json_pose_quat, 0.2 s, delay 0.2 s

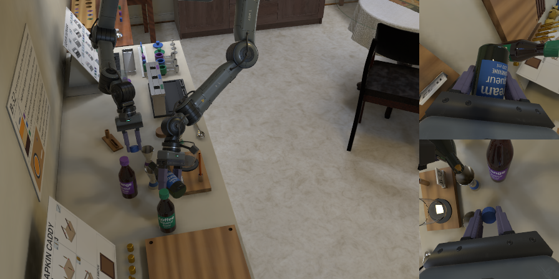R 488 -96 110, 38 22 -90, 44 -90 -3, 31. L 638 80 84, 67 7 -74, 69 -43 58, 61. Base. Camera 1776 506 1251, -76 -18 -62, -22 98 -3
{"right": {"position": [0.488, -0.096, 0.110], "rotation": [0.066, -0.950, -0.218, -0.215], "gripper": 0.031}, "left": {"position": [0.638, 0.080, 0.084], "rotation": [0.165, 0.782, 0.510, 0.318], "gripper": 0.061}, "base": [0.000, 0.000, 0.000]}

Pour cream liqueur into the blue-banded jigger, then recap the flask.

{"right": {"gripper": 0.020}, "left": {"position": [0.638, 0.080, 0.086], "rotation": [0.165, 0.782, 0.509, 0.321], "gripper": 0.040}}
